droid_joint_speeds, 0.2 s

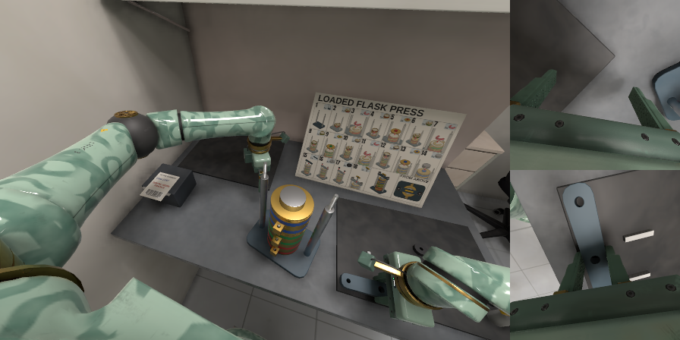R joints 93 49 -120 132 -147 80 -28, 346 -195 30, 16 2 -99, 98 14 16, 32. L joints 82 32 -88 80 109 -100 23, 542 193 63, 0 2 -100, -83 -55 -1, 110. Torso joints 360. Base. Camera 133 31 538, 64 27 -72, 39 -92 0

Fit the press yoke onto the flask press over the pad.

[0.00, 0.00, 0.00, -0.01, 0.01, -0.01, -0.01, 0.80, 0.00, 0.00, 0.00, 0.00, 0.00, 0.00, 0.00, 0.00, 0.000, 0.000, 0.000, 0.00]
